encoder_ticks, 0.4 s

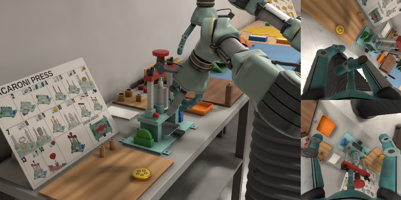R joints 117 21 -83 96 -109 129 124, 429 -58 301, 0 0 -100, 0 100 0, 142, tips 0 -82 147, 71 41 147, -71 41 147. L joints -27 103 53 133 125 -87 -124, 402 317 241, 47 -20 -86, 78 -36 51, 36, tips 0 -29 102, 22 -12 147, -22 -12 147. Torso joints 277. Base. Camera 102 1189 620, 36 -86 -37, -92 -39 0
3378,2286,1104,3143,808,3516,3457,142,0,-82,147,71,41,147,-71,41,147,1740,3222,2648,3564,3470,1059,635,36,0,-29,102,22,-12,147,-22,-12,147,277,0,0,2048

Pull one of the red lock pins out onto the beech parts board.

3378,2286,1104,3143,808,3516,3457,142,0,-82,147,71,41,147,-71,41,147,1732,3230,2623,3575,3509,1039,624,36,0,-29,102,21,-12,147,-21,-12,147,277,0,0,2048
